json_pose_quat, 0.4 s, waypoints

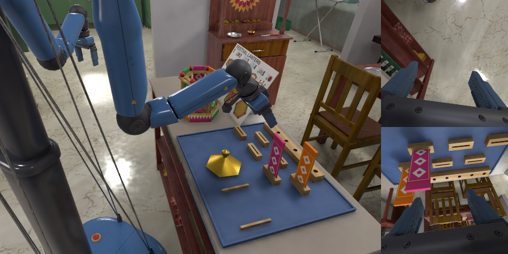R 411 -500 1058, 46 -37 -81, 62 79 0, 79. L 482 418 1041, 0 0 -100, 0 100 0, 94. Base. Camera -376 -631 1535, 72 38 -57, 49 -87 3
{"right": {"position": [0.411, -0.500, 1.058], "rotation": [0.294, 0.312, 0.898, -0.102], "gripper": 0.079}, "left": {"position": [0.482, 0.418, 1.041], "rotation": [0.000, 0.000, -1.000, 0.000], "gripper": 0.094}, "base": [0.000, 0.000, 0.000]}

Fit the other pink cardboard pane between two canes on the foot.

{"right": {"position": [0.383, -0.554, 1.037], "rotation": [0.306, 0.353, 0.875, -0.125]}}
